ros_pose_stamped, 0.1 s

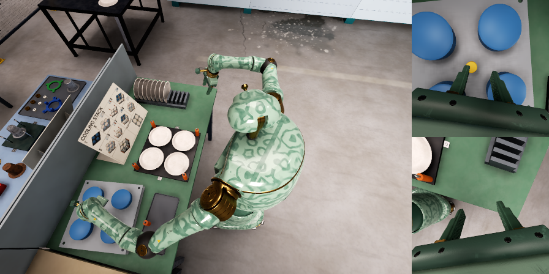R 472 -355 220, 24 11 -96, 76 -64 11, 63. L 578 517 108, 34 3 -94, 8 -100 0, 42. Base. Camera 20 369 1127, 27 -41 -87, -86 -51 -2
right_pose: {position: {x: 0.4723, y: -0.3551, z: 0.2199}, orientation: {x: -0.897, y: -0.422, z: -0.134, w: 0.001}}
right_gripper: {position: 0.0630}
left_pose: {position: {x: 0.5781, y: 0.5174, z: 0.1080}, orientation: {x: -0.984, y: -0.041, z: -0.175, w: 0.008}}
left_gripper: {position: 0.0419}
base: {forward: 0.0000, left: 0.0000, turn_left: 0.000}

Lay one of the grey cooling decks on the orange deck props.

right_pose: {position: {x: 0.4727, y: -0.3555, z: 0.2195}, orientation: {x: -0.897, y: -0.422, z: -0.134, w: 0.001}}
left_pose: {position: {x: 0.5785, y: 0.5170, z: 0.1079}, orientation: {x: -0.984, y: -0.041, z: -0.174, w: 0.009}}
base: {forward: -0.0038, left: 0.0197, turn_left: -0.017}
